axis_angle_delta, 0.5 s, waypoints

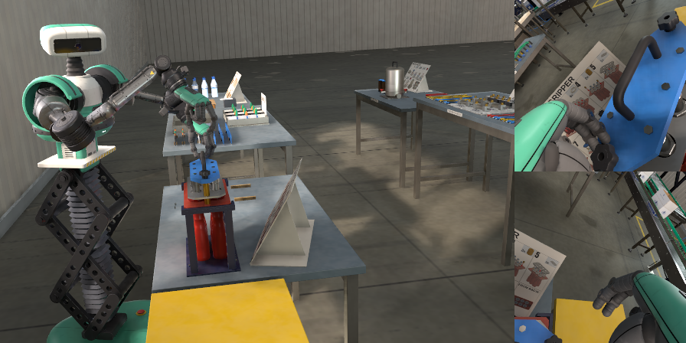R 565 -301 484, 1 -1 -100, 98 -21 1, 46, tips 15 16 124, 24 78 125, 6 77 125, -10 40 66, -21 39 59. L 494 -74 341, 0 0 -100, -95 31 0, 30, tips 15 -22 124, 24 -68 125, 6 -67 125, -10 -40 66, -21 -39 59. Base. Camera 1010 -1846 799, -17 95 -28, 99 16 -5

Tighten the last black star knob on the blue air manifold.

right position: 0.0 0.0 0.0; gripper: 4.6; thumb: 0.0 0.0 0.0; index: 0.0 0.1 0.0; middle: 0.0 0.0 0.0; ring: 0.0 0.0 -0.1; little: 0.0 0.0 0.0
left position: 0.0 0.0 0.0; rotation: 0.00 0.02 -1.00 34.3; gripper: 2.8; thumb: -0.1 0.1 0.0; index: 0.0 0.8 0.1; middle: 0.0 -0.1 0.0; ring: 0.0 0.0 0.0; little: 0.0 0.0 0.0
base: 0.0 0.0 0.0
